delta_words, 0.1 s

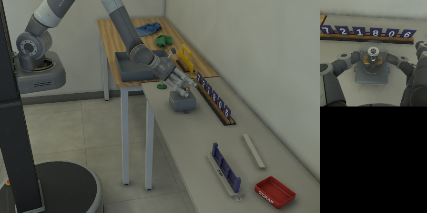R 142 684 1402, 79 58 20, 25 0 -97, 52, tips 0 -40 167, 30 100 175, 0 36 167, -30 100 175. Base. Camera 829, 2 51 86, 100 -4 0

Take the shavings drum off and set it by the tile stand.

R right 1 up 25 close 15t500519493i500500500m500472488r500500500
